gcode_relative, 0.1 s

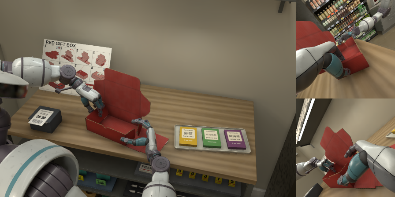R 683 -95 69, 3 100 -6, 97 -1 26, 92, tips 21 0 153, 30 104 155, 12 120 154. L 724 131 52, 3 -29 -96, -7 95 -29, 9, tips 23 -38 154, 24 -77 155, 9 -57 82. Base. Camera -255 -677 1057, 72 38 -59, 48 -88 2

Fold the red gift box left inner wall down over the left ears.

T1 G91 G1 X-0.2 Y-0.5 Z2.0 A0.0 B0.0 C0.0 S89.9
T1 M100 (thumb) 0.5 -1.1 -0.1
T1 M100 (index) 0.0 2.8 0.0
T1 M100 (middle) 0.0 1.4 0.0
T2 G91 G1 X-0.4 Y-0.9 Z-0.6 A0.0 B0.0 C0.0 S0.0
T2 M100 (thumb) 0.0 -2.2 -0.8
T2 M100 (index) 0.0 2.3 -1.0
T2 M100 (middle) -0.1 0.2 -3.6
